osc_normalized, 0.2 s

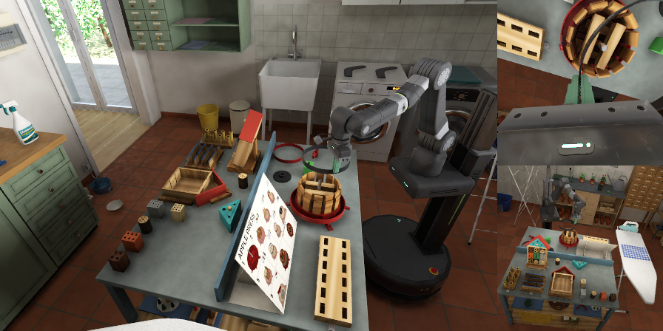R 618 206 275, 0 0 -100, 8 -100 0, 3. Base. Camera 1013 1096 979, -4 -81 -59, -100 8 -4

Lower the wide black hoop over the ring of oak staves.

[0.113, 0.172, -0.211, 0.000, 0.000, 0.000, 1.00, 0.000, 0.000, 0.000]
